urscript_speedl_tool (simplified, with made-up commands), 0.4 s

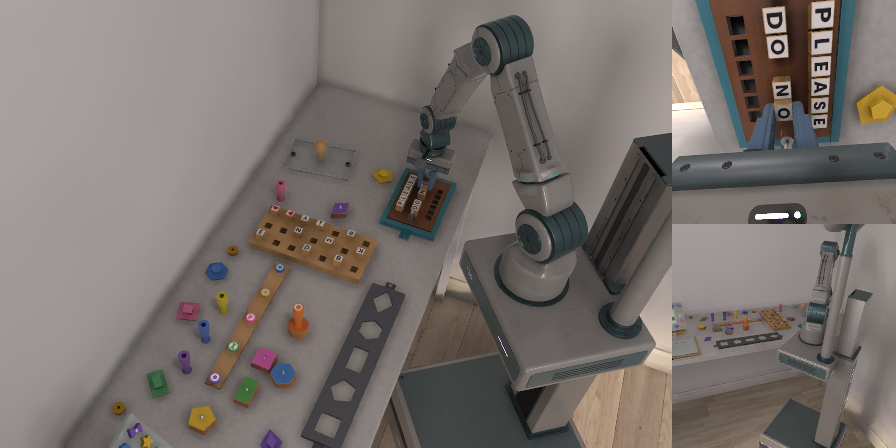R 300 1361 1336, 0 100 0, -93 0 38, 18. Base. Camera 1413, 4 75 66, 100 -5 0

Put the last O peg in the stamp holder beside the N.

speedl(in_tool([0.001, 0.000, 0.025, 0.00, 0.00, 0.00]), a=5)
rq_move(255)
set_base([0.000, 0.000, 0.000])
